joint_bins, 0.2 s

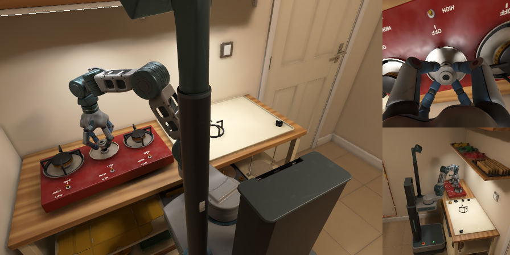R joints -13 -31 21 87 1 72 10, 518 322 118, 0 -1 -100, 83 56 -1, 44, tips 0 -32 155, 31 0 156, 0 31 156, -32 0 156. Torso joints 551. Base. Camera -341 304 711, 74 -35 -57, -45 -89 -3

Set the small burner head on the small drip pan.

128 128 130 130 128 124 129 46 128 128 128 128 128 128 128 128 128 128 128 128 128 128 128 128
